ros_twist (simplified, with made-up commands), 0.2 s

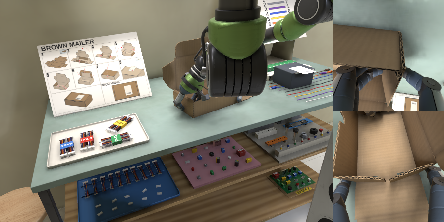R 505 -47 23, -5 65 -76, 100 10 1, 126, tips 0 -80 142, 12 74 147, -12 86 139. L 460 157 28, 40 3 -91, -15 99 -3, 20, tips 0 19 144, 12 -20 146, -12 -17 145. Base. Camera -289 479 443, 84 -27 -47, -34 -94 -8

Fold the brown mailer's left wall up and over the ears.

right_twist: {linear: {x: 0.008, y: -0.067, z: 0.013}, angular: {x: 0.31, y: 0.06, z: 0.11}}
right_gripper: {position: 0.126}
right_thumb: {thumb_x: 0.000, thumb_y: -0.027, thumb_z: -0.018}
right_index: {index_x: 0.000, index_y: 0.024, index_z: -0.017}
right_middle: {middle_x: 0.000, middle_y: 0.024, middle_z: -0.017}
left_twist: {linear: {x: 0.000, y: 0.001, z: -0.022}, angular: {x: 0.00, y: 0.00, z: 0.00}}
left_gripper: {position: 0.006}
left_thumb: {thumb_x: 0.000, thumb_y: 0.012, thumb_z: 0.005}
left_index: {index_x: 0.000, index_y: -0.013, index_z: 0.007}
left_middle: {middle_x: 0.000, middle_y: -0.023, middle_z: 0.009}
cmd_vel: {linear: {x: 0.000, y: 0.000}, angular: {z: 0.00}}
